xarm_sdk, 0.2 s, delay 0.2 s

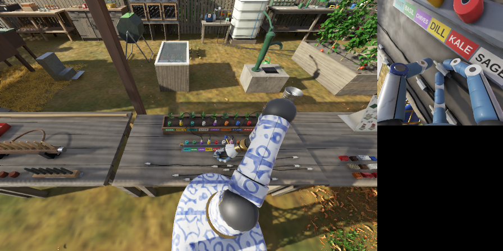R 398 -52 17, 4 65 -76, -2 -76 -65, 21, tips 0 -24 147, 14 7 146, -15 7 146. Base. Head 0 51. Camera 16 150 826, 63 0 -78, 0 -100 0
arm.set_servo_cartesian([397.8, -52.2, 17.2, -139.3, -0.7, -2.3])
arm.set_gripper_position(127)
arm.move_thumb(0.0, -24.1, 146.9)
arm.move_index(13.6, 6.8, 146.1)
arm.move_middle(-15.0, 7.2, 145.5)
base.move(0.0, 0.0, 0.0)
head.move(-0.3, 51.1)

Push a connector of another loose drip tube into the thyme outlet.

arm.set_servo_cartesian([397.9, -50.2, 13.0, -139.3, -0.7, -2.3])
arm.set_gripper_position(36)
arm.move_thumb(0.0, -4.3, 135.1)
arm.move_index(-15.1, -8.7, 125.1)
arm.move_middle(13.1, -7.3, 126.6)
base.move(-0.2, 0.0, 0.0)
head.move(-0.2, 51.1)
